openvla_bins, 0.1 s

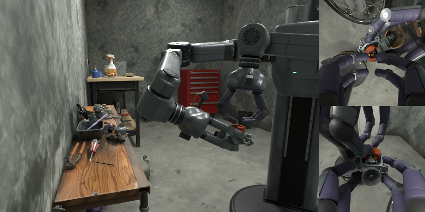R 219 101 644, 89 40 22, 20 10 -98, 53, tips 22 -37 176, 22 35 175, -22 11 173, -22 -17 173. L 252 59 664, -12 98 15, -94 -16 30, 14, tips 22 17 156, 22 -17 156, -22 -17 156, -22 17 156. Camera 337, 0 -98 -18

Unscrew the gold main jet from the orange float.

128 128 128 128 128 128 64 128 128 128 128 128 128 128 128 128 128 128 128 128 129 128 128 128 128 24 128 128 128 128 128 128 128 128 128 128 128 128
